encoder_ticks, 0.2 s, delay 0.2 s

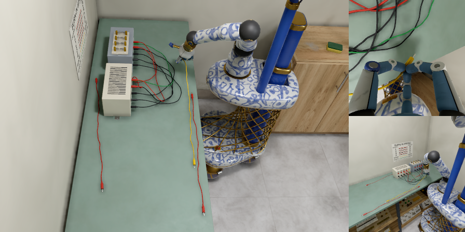R joints -87 41 -86 138 30 33 106, 386 -25 101, 17 -40 -90, -61 -76 23, 3, tips 0 -12 132, 6 3 130, -8 6 132. Torso joints 488. Base. Camera 438 1528 1397, -2 -65 -76, -100 -6 7
1060,2512,1065,3620,2394,2424,3258,3,0,-12,132,6,3,130,-8,6,132,488,0,0,2048

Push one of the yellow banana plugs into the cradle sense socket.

1232,2350,1140,3585,2314,2323,3017,0,0,-8,129,6,3,131,-4,0,128,488,0,0,2048
